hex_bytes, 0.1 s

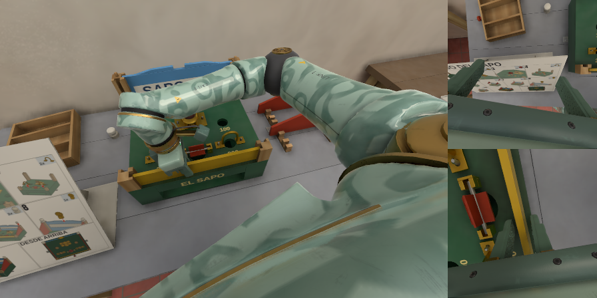R -99 429 246, 20 98 5, 26 -1 -97, 26. L -431 137 165, -23 90 37, 97 25 1, 110. Base. Head -34 54. Camera 569, 0 81 58, 100 0 0

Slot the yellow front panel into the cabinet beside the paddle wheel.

800800800800800800C4A800800800800800800000800800800800800
